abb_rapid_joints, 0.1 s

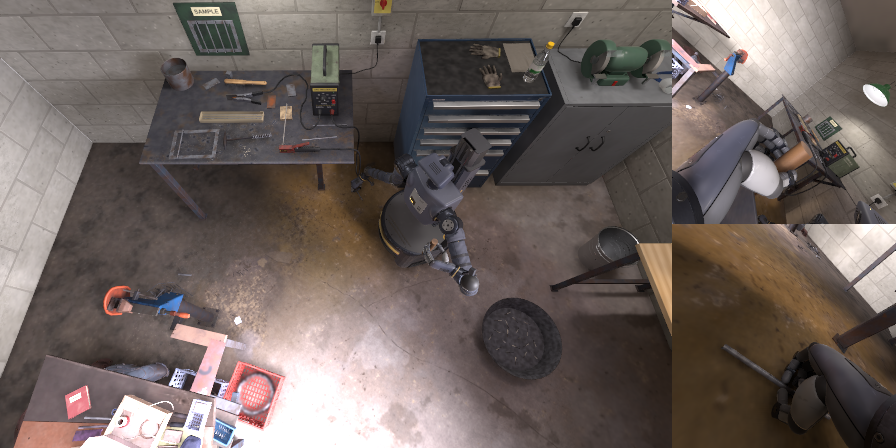R joints -11 11 67 51 62 -56 -99, 182 -542 -4, 1 0 -100, 100 -4 1, 3, tips 17 31 106, 19 54 108, 7 44 74, -10 40 66, -21 39 59. L joints 48 68 18 102 140 -79 72, 331 313 923, -29 -96 0, -96 29 0, 21, tips 15 -28 124, 21 -65 125, 5 -65 125, -13 -65 121, -27 -61 109. Torso joints 184. Base. Camera 942 558 2280, -19 -37 -91, -88 48 -1
T_ROB_R: MoveAbsJ [-10.8,11.0,66.9,51.2,62.1,-55.6,-99.3], vmax, fine, tool0;
T_ROB_R: g_MoveTo 2.9;
T_ROB_R: Set_thumb [17.4,31.1,106.1];
T_ROB_R: Set_index [19.2,54.3,107.8];
T_ROB_R: Set_middle [6.6,43.7,73.8];
T_ROB_R: Set_ring [-10.2,40.0,66.0];
T_ROB_R: Set_little [-21.3,38.9,59.3];
T_ROB_L: MoveAbsJ [48.1,68.3,18.1,101.8,139.9,-78.8,71.7], vmax, fine, tool0;
T_ROB_L: g_MoveTo 21.5;
T_ROB_L: Set_thumb [15.3,-28.3,124.1];
T_ROB_L: Set_index [21.2,-64.6,125.3];
T_ROB_L: Set_middle [4.7,-64.9,125.3];
T_ROB_L: Set_ring [-12.6,-64.9,121.3];
T_ROB_L: Set_little [-27.5,-61.2,109.1];
Set_torso [184.5];
Set_base [0.0,0.0,0.0];

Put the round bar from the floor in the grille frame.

T_ROB_R: MoveAbsJ [-10.8,11.1,67.0,50.1,62.0,-55.3,-99.9], vmax, fine, tool0;
T_ROB_R: g_MoveTo 0.0;
T_ROB_R: Set_thumb [17.4,35.1,105.1];
T_ROB_R: Set_index [19.1,51.9,106.2];
T_ROB_R: Set_middle [6.6,43.7,71.8];
T_ROB_R: Set_ring [-10.2,40.0,64.0];
T_ROB_R: Set_little [-20.8,38.8,57.3];
T_ROB_L: MoveAbsJ [48.5,68.5,17.6,101.7,140.0,-78.6,71.8], vmax, fine, tool0;
T_ROB_L: g_MoveTo 7.0;
T_ROB_L: Set_thumb [18.7,-65.3,107.2];
T_ROB_L: Set_index [20.2,-43.7,117.3];
T_ROB_L: Set_middle [4.1,-53.9,120.9];
T_ROB_L: Set_ring [-12.2,-60.6,120.0];
T_ROB_L: Set_little [-27.3,-62.0,109.1];
